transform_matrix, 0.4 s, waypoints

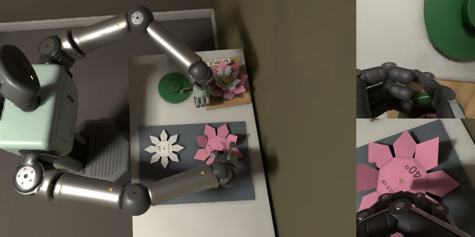R 747 -90 68, 10 51 -85, 98 -20 0, 0, tips 0 -24 139, 23 -40 43, 0 -13 140, -23 -40 40. L 641 186 43, 0 1 -100, -22 98 0, 0, tips 0 1 145, 23 -11 108, 0 -11 108, -23 -11 108. Base. Camera 553 -329 1291, -1 31 -95, 100 2 0
right matrix: 0.174 0.979 0.102 0.747 0.834 -0.202 0.513 -0.090 0.523 -0.004 -0.852 0.068; gripper: 0.000; thumb: 0.000 -0.024 0.139; index: 0.023 -0.040 0.043; middle: 0.000 -0.013 0.140; ring: -0.023 -0.040 0.040
left matrix: -0.977 -0.215 0.004 0.641 -0.215 0.977 0.005 0.186 -0.005 0.004 -1.000 0.043; gripper: 0.000; thumb: 0.000 0.001 0.145; index: 0.023 -0.011 0.108; middle: 0.000 -0.011 0.108; ring: -0.023 -0.011 0.108
base: 0.000 0.000 0.000

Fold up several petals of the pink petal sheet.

right matrix: 0.180 0.978 0.106 0.744 0.834 -0.209 0.511 -0.085 0.522 -0.004 -0.853 0.064; thumb: 0.000 -0.006 0.136; index: 0.023 -0.012 0.022; middle: 0.000 0.000 0.022; ring: -0.023 -0.009 0.020
left matrix: -0.976 -0.216 -0.004 0.642 -0.216 0.976 0.005 0.186 0.003 0.005 -1.000 0.043; thumb: 0.000 0.000 0.145; middle: 0.000 -0.012 0.109; ring: -0.023 -0.011 0.109
